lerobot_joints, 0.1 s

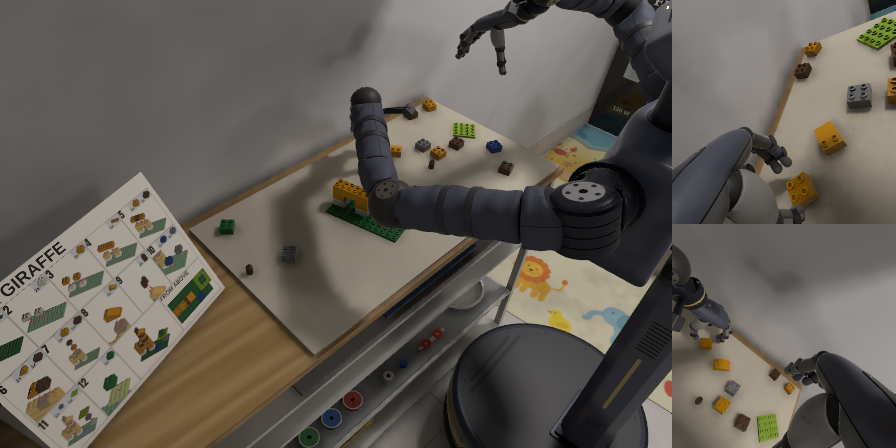R joints 108 42 -76 115 78 -97 71, 493 -134 298, 0 0 -100, 100 0 0, 96, tips 15 -12 123, 21 106 124, 4 106 125, -13 107 122, -28 104 102. L joints 72 21 -68 68 74 -61 -10, 669 47 56, 0 0 -100, -64 77 0, 44, tips 15 -17 124, 23 -76 125, 6 -76 125, -10 -40 66, -21 -40 59. Torso joints 569. Camera -72 937 889, 50 -51 -70, -71 -70 0
{"right_j1.pos": 108.1, "right_j2.pos": 42.5, "right_j3.pos": -75.8, "right_j4.pos": 115.4, "right_j5.pos": 78.0, "right_j6.pos": -96.9, "right_j7.pos": 70.5, "right_grip.pos": 100, "right_thumb_x.pos": 14.9, "right_thumb_y.pos": -12.0, "right_thumb_z.pos": 123.1, "right_index_x.pos": 21.1, "right_index_y.pos": 105.6, "right_index_z.pos": 124.2, "right_middle_x.pos": 3.9, "right_middle_y.pos": 106.3, "right_middle_z.pos": 125.3, "right_ring_x.pos": -12.6, "right_ring_y.pos": 106.7, "right_ring_z.pos": 121.6, "right_little_x.pos": -28.1, "right_little_y.pos": 104.3, "right_little_z.pos": 102.2, "left_j1.pos": 71.9, "left_j2.pos": 21.4, "left_j3.pos": -67.6, "left_j4.pos": 67.9, "left_j5.pos": 74.0, "left_j6.pos": -61.0, "left_j7.pos": -9.7, "left_grip.pos": 46, "left_thumb_x.pos": 14.7, "left_thumb_y.pos": -17.1, "left_thumb_z.pos": 124.0, "left_index_x.pos": 23.4, "left_index_y.pos": -76.0, "left_index_z.pos": 125.2, "left_middle_x.pos": 6.3, "left_middle_y.pos": -76.4, "left_middle_z.pos": 125.4, "left_ring_x.pos": -9.8, "left_ring_y.pos": -40.2, "left_ring_z.pos": 66.0, "left_little_x.pos": -21.2, "left_little_y.pos": -39.6, "left_little_z.pos": 59.2, "t1.pos": 568.6}

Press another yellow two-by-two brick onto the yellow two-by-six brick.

{"right_j1.pos": 108.1, "right_j2.pos": 42.5, "right_j3.pos": -75.8, "right_j4.pos": 115.5, "right_j5.pos": 78.0, "right_j6.pos": -96.9, "right_j7.pos": 70.5, "right_grip.pos": 100, "right_thumb_x.pos": 14.9, "right_thumb_y.pos": -12.0, "right_thumb_z.pos": 123.1, "right_index_x.pos": 21.1, "right_index_y.pos": 105.6, "right_index_z.pos": 124.3, "right_middle_x.pos": 3.9, "right_middle_y.pos": 106.3, "right_middle_z.pos": 125.3, "right_ring_x.pos": -12.6, "right_ring_y.pos": 106.7, "right_ring_z.pos": 121.6, "right_little_x.pos": -28.1, "right_little_y.pos": 104.3, "right_little_z.pos": 102.2, "left_j1.pos": 70.2, "left_j2.pos": 21.0, "left_j3.pos": -67.9, "left_j4.pos": 67.2, "left_j5.pos": 73.4, "left_j6.pos": -59.4, "left_j7.pos": -10.6, "left_grip.pos": 46, "left_thumb_x.pos": 14.8, "left_thumb_y.pos": -17.1, "left_thumb_z.pos": 124.0, "left_index_x.pos": 23.4, "left_index_y.pos": -76.8, "left_index_z.pos": 125.1, "left_middle_x.pos": 6.3, "left_middle_y.pos": -76.4, "left_middle_z.pos": 125.4, "left_ring_x.pos": -9.9, "left_ring_y.pos": -40.1, "left_ring_z.pos": 65.8, "left_little_x.pos": -20.9, "left_little_y.pos": -39.5, "left_little_z.pos": 58.8, "t1.pos": 568.6}
